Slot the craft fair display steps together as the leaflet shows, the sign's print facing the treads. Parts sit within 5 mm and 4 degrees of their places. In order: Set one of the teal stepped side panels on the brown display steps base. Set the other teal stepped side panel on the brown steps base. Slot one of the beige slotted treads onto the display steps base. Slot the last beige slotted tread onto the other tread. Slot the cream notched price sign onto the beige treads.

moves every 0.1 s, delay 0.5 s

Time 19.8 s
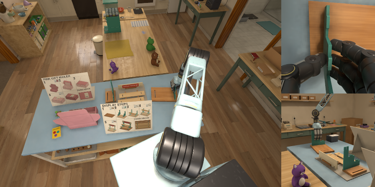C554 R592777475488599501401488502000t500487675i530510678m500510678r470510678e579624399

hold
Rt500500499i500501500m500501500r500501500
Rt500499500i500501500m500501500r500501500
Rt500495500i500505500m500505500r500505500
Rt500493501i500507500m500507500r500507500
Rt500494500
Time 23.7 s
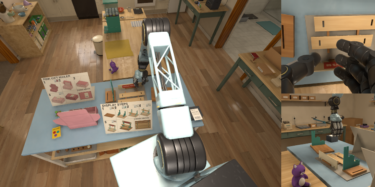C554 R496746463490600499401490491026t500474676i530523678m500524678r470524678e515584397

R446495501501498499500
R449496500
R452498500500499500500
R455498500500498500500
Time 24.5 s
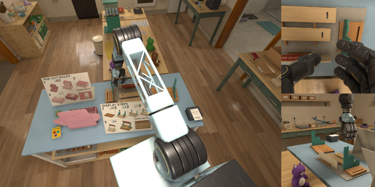C554 R445742463492600499401492486026t500474676i530524678m500524678r470524678e485591390

hold
hold
R501500500500499500500
hold
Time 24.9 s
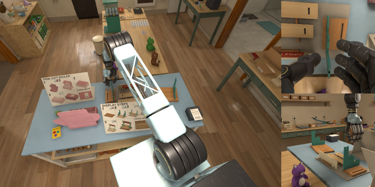C554 R432742463492600498402492484026t500474676i530524678m500524678r470524678e478597388

R500501501t500501500i500498500m500498500r500497500
R500506505t500505500i500495500m500495500r500495500
R500514510
R500526510t500502499i500498499m500498499r500498499
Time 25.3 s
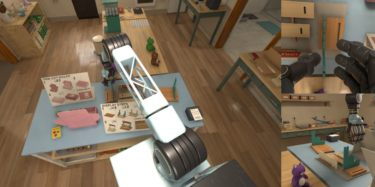C554 R431742463492600499402492484026t500474676i530524678m500524678r470524678e477597388

R500534506t500506498i500496499m500496499r500495499
R500539502t500501500i500499500m500499500r500499500
R500540501t500504500i500498500m500498500r500498500
R500540500t500506498i500497499m500496499r500497499e497536501
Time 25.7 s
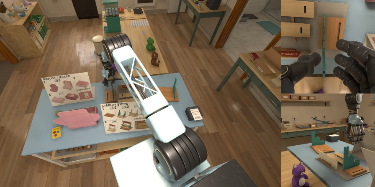C554 R431745466492600498402492483019t500477676i530520678m500520678r470520678e477602389

R500536500t500499501i500501500m500501500r500501500e498532500
R500527500e499525499
R500518500
R500508500
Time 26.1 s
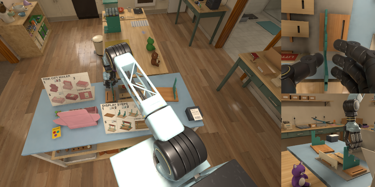C554 R431761467492600498402492483014t500480675i530518678m500518678r470517678e477617391

hold
R500499500
Rt500502500i500499500m500499500r500499500
Rt500505500i500496500m500496500r500496500
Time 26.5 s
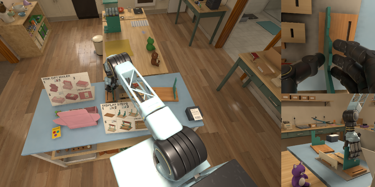C554 R431774467492600498402492483014t500481675i530518678m500518678r470517678e477630391

hold
Rt500505500i500496500m500496500r500496500
Rt500505500i500496500m500496500r500496500
Rt500505500i500496500m500496500r500496500
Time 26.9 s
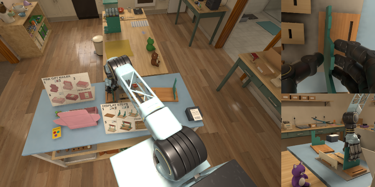C554 R431775467492600498402492483015t500480676i530518678m500518678r470518678e477631391

Rt500501500i500496500m500496500r500495500
Rt500504498i500499499m500499499r500499499
R500501500t500512495i500495498m500495498r500495498
Rt500520490i500492496m500492496r500492496
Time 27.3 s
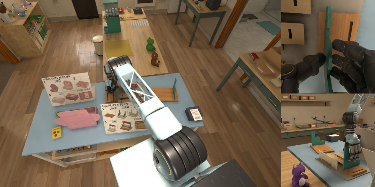C554 R431775467492600499402492483006t500485676i530514678m500514678r470514678e477631391

Rt500521489i500489496m500490496r500490496
Rm500489495r500489495
Rt500520490m500489496
hold
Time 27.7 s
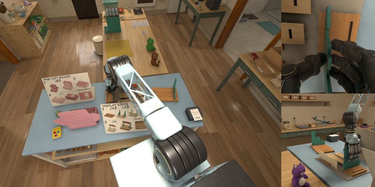C554 R431775467492600499402492483003t500486676i530513678m500512678r470512678e477631391

hold
R500490500
R502481500
R510476499500501500500
R521477497500502500500
R536483496500502500500
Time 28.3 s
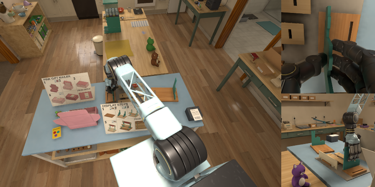C554 R431776467492600498402492483000t500488675i530512678m500512678r470511678e477631391

R548491493500503500500
R554496492499503500500
R554496493499503500500
R554497494499503500500
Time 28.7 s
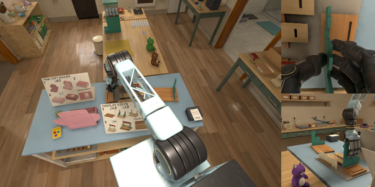C554 R437766466492600499401492485000t500488675i530512678m500512678r470511677e479619392

R554497494499503500500
R554497494500503500500e530483506
R554497494500503500500
R554498495499503500500
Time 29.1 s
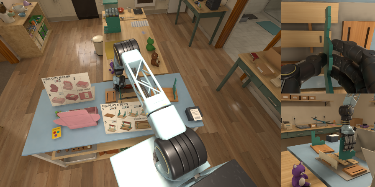C554 R460764463491600500401491490000t500488675i530512678m500512678r470511677e490606396

R554498496499502500500
R552499497499502500500
R550500498499503499500
R547502499i500488495
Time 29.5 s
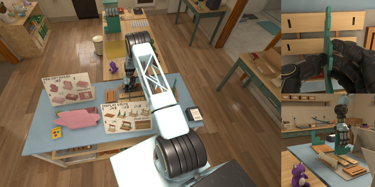C554 R484762461491600500401491494000t500488675i530512678m500512678r470511677e505598399

R545503499500502500500
R544503501500502500500
R544504503500502500500e527503502
R541507505
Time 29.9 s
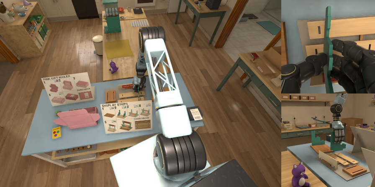C554 R506762460492600499400492498000t500488675i530512678m500512678r470511677e520594401

R537508506500501500500
R528507507
R518506506
R508504503
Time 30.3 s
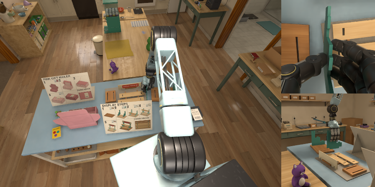C554 R523764461491600500400491500000t500488675i530512678m500512678r470511677e533595403

hold
hold
hold
hold
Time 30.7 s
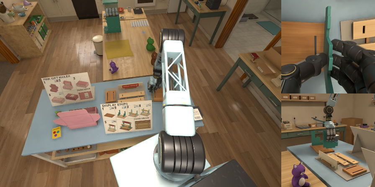C554 R535767463491600500400491501000t500488675i530512678m500512678r470511677e542600403

R504502509499500501500
R509504518497500501500
R513506524496500502500
R513507525496499503500
R511507519497500502500
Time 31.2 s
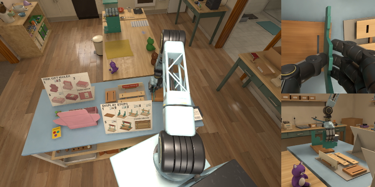C554 R536767463491600500400491501000t500488675i530512678m500512678r470511677e543600403

R506507511499500501500
R501508505
R500508502
R500505503
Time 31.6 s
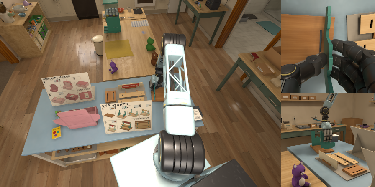C554 R541770472488599494401488501000t500488675i530512678m500512678r470511677e547610405

R500503503
R499503500502500500500
R499502497504500500500
R500502496505500500500
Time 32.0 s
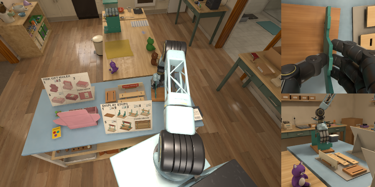C554 R543773476487599493401488501000t500488675i530512678m500512678r470511677e549617405

R501502496504500500500
R500505498503500500500
R500507499
R500505499
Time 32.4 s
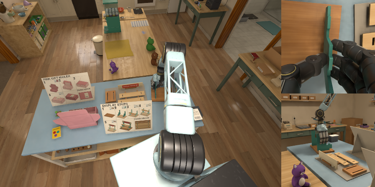C554 R542775476488599496401488501000t500488675i530512678m500512678r470511677e549617405

hold
R500501500
hold
Rt500515493i500491496m500492496r500492497
